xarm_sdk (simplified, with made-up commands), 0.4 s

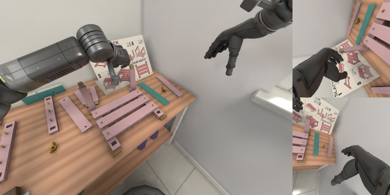R 467 -327 1088, 0 0 -100, 100 0 0, 96, tips 15 -12 123, 21 106 124, 4 106 125, -13 107 122, -28 104 102. L 639 37 1002, 61 36 -70, -46 89 5, 39, tips 15 -20 124, 21 -73 125, 4 -74 125, -12 -74 122, -28 -76 109. Base. Camera 164 -16 1262, 69 -14 -71, -17 -99 3
right.set_servo_cartesian([466.7, -327.3, 1088.1, 179.9, 0.0, 90.0])
right.set_gripper_position(850)
right.move_thumb(14.9, -12.0, 123.1)
right.move_index(21.1, 105.7, 124.2)
right.move_middle(3.9, 106.3, 125.3)
right.move_ring(-12.5, 106.7, 121.6)
right.move_little(-28.1, 104.4, 102.2)
left.set_servo_cartesian([638.8, 36.5, 1001.7, 175.7, 45.0, -155.5])
left.set_gripper_position(341)
left.move_thumb(15.0, -20.0, 124.4)
left.move_index(20.8, -73.5, 125.3)
left.move_middle(4.0, -73.6, 125.4)
left.move_ring(-12.3, -74.3, 121.8)
left.move_little(-27.5, -76.5, 108.9)
base.move(0.0, 0.0, 0.0)

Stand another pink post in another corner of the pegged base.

right.set_servo_cartesian([466.7, -327.6, 1088.1, 179.8, 0.0, 90.0])
left.set_servo_cartesian([639.8, 134.6, 954.8, 177.0, 29.7, -157.5])
left.set_gripper_position(343)
left.move_thumb(15.2, -19.5, 124.4)
left.move_index(20.8, -73.9, 125.3)
left.move_middle(3.9, -73.9, 125.4)
left.move_ring(-12.3, -74.2, 121.8)
left.move_little(-27.7, -76.3, 108.9)
base.move(-0.2, -0.1, 0.0)
